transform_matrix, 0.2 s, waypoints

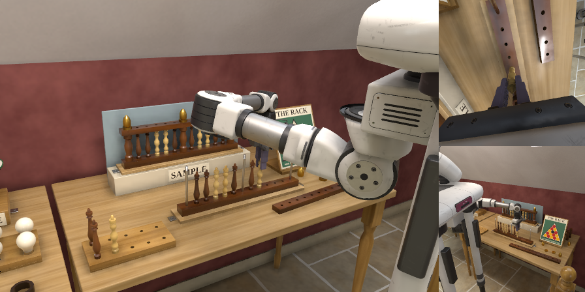R 657 -320 123, 0 0 -100, -92 39 0, 16. Base. Camera 81 684 635, 56 -74 -36, -79 -61 3
matrix: -0.392 -0.920 0.002 0.657 -0.920 0.392 -0.002 -0.320 0.001 -0.002 -1.000 0.123; gripper: 0.016
base: 0.000 0.000 0.000

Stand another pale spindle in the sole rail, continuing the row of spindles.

matrix: -0.392 -0.920 0.001 0.657 -0.920 0.392 -0.002 -0.320 0.001 -0.002 -1.000 0.121; gripper: 0.040
